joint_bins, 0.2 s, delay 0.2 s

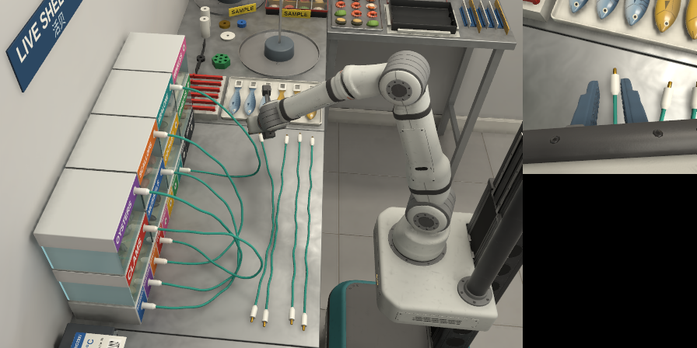R joints 17 16 115 -58 37 96, 540 -270 76, 22 -60 -77, -94 -35 0, 24. Torso joints 377. Base. Camera 423 950 1181, 6 -68 -73, -99 -10 1

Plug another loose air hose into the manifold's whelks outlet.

128 129 128 127 127 129 55 128 128 128 128
